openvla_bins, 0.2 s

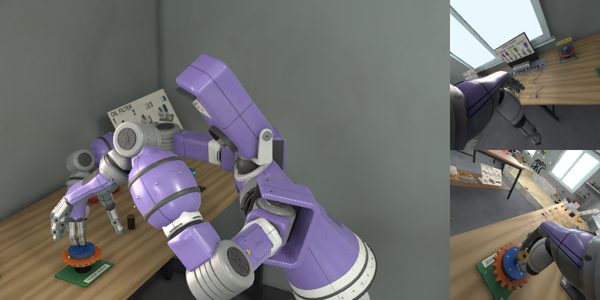R -415 254 1609, -1 93 36, -4 36 -93, 20, tips 15 28 124, 24 63 125, 6 64 125, -10 43 56. L -272 159 1122, -1 93 36, 100 -1 7, 96, tips 15 12 123, 21 -106 124, 4 -106 125, -13 -107 122. Base. Camera 933, 1 -93 -36

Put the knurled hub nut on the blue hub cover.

128 130 129 128 151 137 14 128 128 129 129 128 129 128 128 128 128 128 128 128 128 128 128 128 128 255 128 128 128 128 128 128 128 128 128 128 128 128 128 128 128
